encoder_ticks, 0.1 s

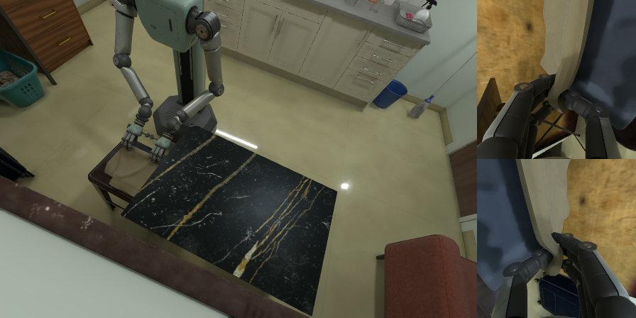R joints 30 6 -83 64 46 -44 46, 635 22 559, 88 0 -47, 47 0 88, 5, tips 0 -13 143, 23 0 146, 0 9 148, -23 -1 145. L joints 0 17 -26 86 17 -23 20, 632 216 559, 88 1 -47, -47 0 -88, 4, tips 0 12 142, 23 -1 145, 0 -10 148, -23 5 144. Torso joints 583. Base. Camera 1064 766 1709, -51 -9 -85, -41 90 15
2390,2113,1105,2780,2566,1548,2575,5,0,-13,143,23,0,146,0,9,148,-23,-1,145,2047,2245,1751,3031,2243,1783,2280,4,0,12,142,23,-1,145,0,-10,148,-23,5,144,583,0,0,2048

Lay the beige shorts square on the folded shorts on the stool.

2378,2112,1084,2774,2602,1564,2568,0,0,12,129,23,-14,138,0,-12,138,-23,-14,138,2026,2249,1748,3033,2254,1817,2279,0,0,-11,129,23,11,139,0,9,139,-23,15,138,583,0,0,2048
